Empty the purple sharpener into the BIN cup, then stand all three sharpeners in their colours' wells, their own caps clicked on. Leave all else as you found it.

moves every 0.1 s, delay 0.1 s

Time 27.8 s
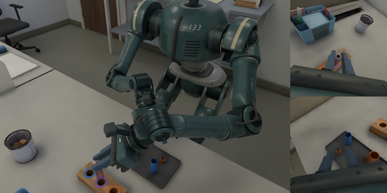C538 R510643366526564428406500466033e466643465 L464630340424565498496498600018e572617368

hold
hold
L500501501
L499503501
L499505501
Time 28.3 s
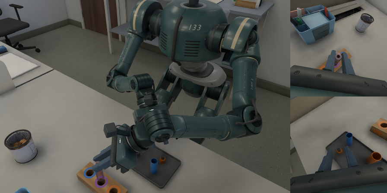C538 R510643366527564428406500466033e467643465 L464631340424565498497499600018e572617368

L499506501501500500500
L500506501
L500506500
L500506500
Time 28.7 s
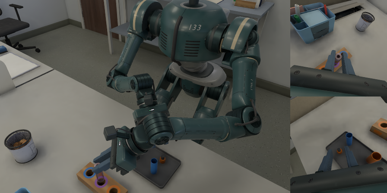C538 R510643366527564428406500466033e467643465 L464633340424565499497498600018e572618368

L499506500
L499505500
L500505500
L500506500
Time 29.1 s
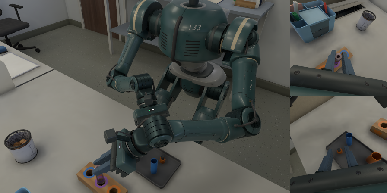C538 R510643366527564428406500466033e467643465 L464635340424565499497498600018e572619368

L500507500
L500506500
L500506500
L500505500
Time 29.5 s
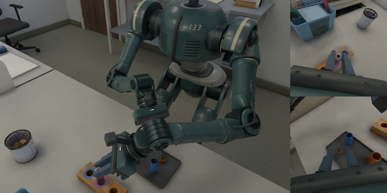C538 R510643366527564428406500466033e467643465 L464638340424565499497498600018e572621369

L500506500
L500505500
L500506500
L500506500
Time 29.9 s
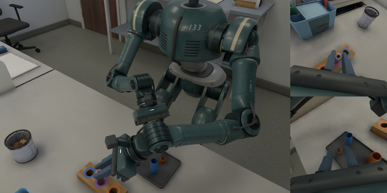C538 R510643366527564428406500466033e467643465 L464640340424565499497498600018e572622369

L500505500
L500503500
L500503500501500500500
hold
hold
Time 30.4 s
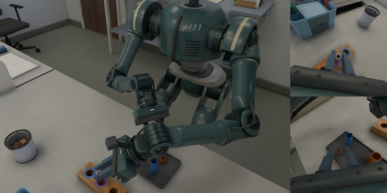C538 R510643366527564428406500466033e467643465 L464641340424565499497498600018e573622370

L500500500500500500500
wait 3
L500500500500500500515
hold
hold
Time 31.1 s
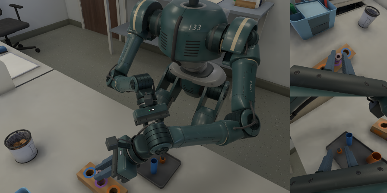C538 R510643366527564428406500466033e467643465 L464641340424565499497498600022e573622370

hold
R501501499
R502506496 L501500500
R504511493500500501495 L502498500
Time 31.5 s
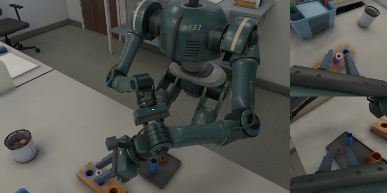C538 R510643366527564428406500466033e467643465 L464641340424565499497498600033e573622370

R505516490 L505494500
R506517489500500500494 L508488500500500500505
R505513491 L513480501
R503508494500500500477 L517474501500500500505
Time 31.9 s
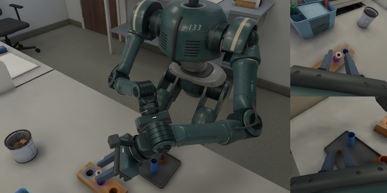C538 R512649362526564428406500466023e469644464 L466639340424565499497498600037e575622369

R501504497 L517475501
L513481500
R500501500 L507490500
hold
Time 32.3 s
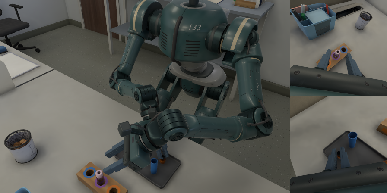C538 R513651360526564428406500466010e470644463 L472629341424565498497498600042e580618366

hold
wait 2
R498496501500501498500 L501499503504497500500
R496489502501503496500 L503497507509494501500
R492480503502506493500 L506493512516489502500
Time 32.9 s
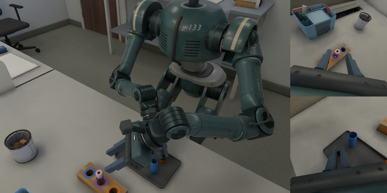C538 R513651361526564428406500466010e470644464 L473628341424565499495496600042e580618366

R489474505503509489500 L508490517522484503500
R482476508505514483500 L509488520525482504500
R476481511506518478500 L510489521526481504500
R471487513507521474500 L510489521527480503500
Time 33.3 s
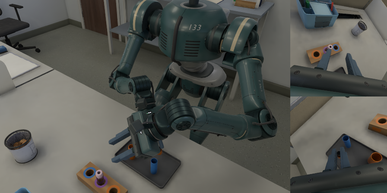C538 R508642363527563427404518480010e470644464 L476624348421562501475467591042e584621367

R469489513508523471500 L509489522528480503500
R468491513509524470500e512513512 L508490523528480504500
R468491514509524471500 L508492524527480504500
R468492514509524471500 L507493526527480504500
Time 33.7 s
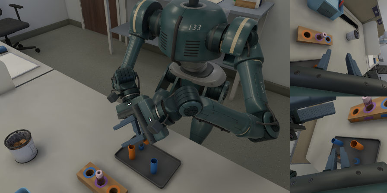C538 R495636369528559424418556514010e473649469 L480619357419558501454435560042e588625369

R468491514508524470500 L506493528528481504500
R468492514508524470500 L505494529528481504500e497518512
R468492514509524471500 L505496530527480503500
R468492514509524471500 L503498530527480503500
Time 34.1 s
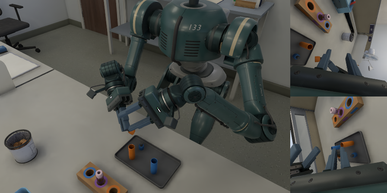C538 R481633375526556422460580545010e478652472 L484616368416554499447417515042e589631373

R468491514509524470500e500499499 L502499528527480504505
R469492513508524471500e494498500 L498502522527481504500
R470492512508522474500e488498502 L494505514525483503503
R478494509506516480500e490498501 L492507506519487502500
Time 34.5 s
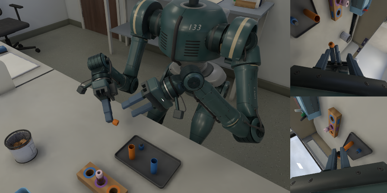C538 R468629381522556420515579559010e479652471 L484616380414551494453418467047e585640380

R486496506504510487500 L492506500512491502500
R494499503502505494500 L495504499506496501500
L498501499502499500500
R500500500500501500500 L500500500
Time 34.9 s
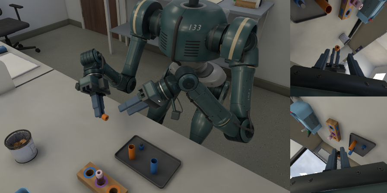C538 R461627384520556420541570559010e476652471 L482618381414551493461426445049e581644385

hold
hold
L495503500500500500497
L488507500500500499490
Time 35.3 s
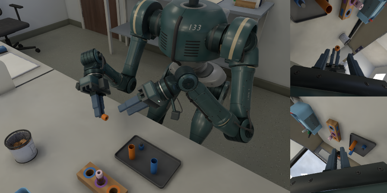C538 R461627384519556419542569558010e476652471 L481618381414551493461426445049e581644385

L478512500499501499500
L472516500499502499493
L474516499
L479513499
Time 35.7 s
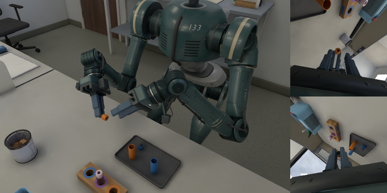C538 R461627384519556419542569558010e476652471 L473623381415552494459426446032e576644386

L485508499500500500497
L491505499
L496502500
L499501500
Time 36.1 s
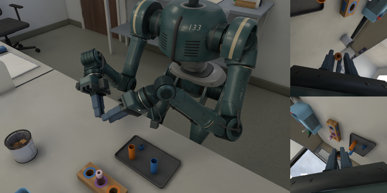C538 R461627384519556419542569558010e476652471 L466627381415552494459427446029e572644388

hold
L500500500500500500470
hold
hold
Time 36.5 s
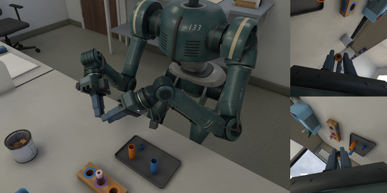C538 R461627384519556419542570558010e476652471 L466628381415552494459427446021e572644388

hold
hold
hold
R500500500500500500516
hold
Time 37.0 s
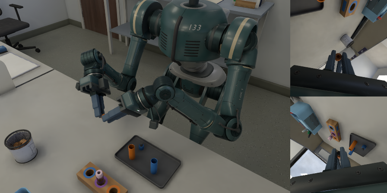C538 R461627384519556419542570558010e476652471 L466628381415552494459427446017e572644388

hold
hold
R499499502 L502499500
R498497505e492499505 L504498500
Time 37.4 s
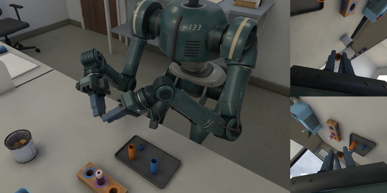C538 R461627384519556419542569558026e476652471 L466627381415552494459426446017e572644388

R498494508e486499508 L506497500
R498492511e485499508 L507496501
R500494508499497503500 L508494499497502500500
R504498502498493508500 L510492497491507500500
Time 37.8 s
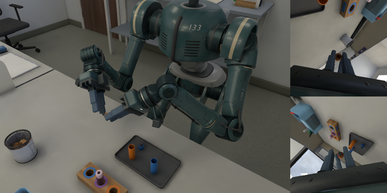C538 R460625388519556419542570558026e472652474 L469626381415552494459426447017e573644387

R510503497497488516500 L513489493483513499500
R514505495496483523500 L517485490476519499500
R517506493495480527500 L520481489472523499500
R517506493494479528500 L522481488471524499500
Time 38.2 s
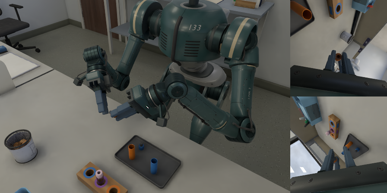C538 R465626387520558421509579560026e468651477 L475621378414552498450416479017e579639381

R517507493494479528500 L521482488470524499500
R517507493494479528500 L520484489470523499500
R516508492494479528503 L519485489470523499500
R515508491494479528500 L519487490470524499500
